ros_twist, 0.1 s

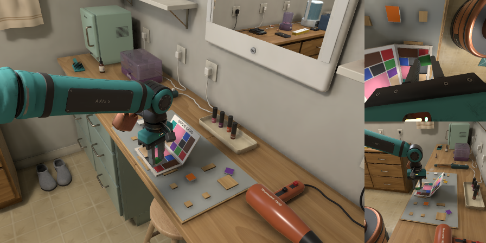R 596 238 64, 0 -1 -100, -89 -45 0, 28. Base. Camera 393 -461 663, 32 78 -53, 93 -37 3

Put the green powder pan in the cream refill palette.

twist: {linear: {x: 0.006, y: 0.038, z: -0.054}, angular: {x: -0.01, y: 0.06, z: -0.44}}
gripper: {position: 0.024}
cmd_vel: {linear: {x: 0.000, y: 0.000}, angular: {z: 0.00}}
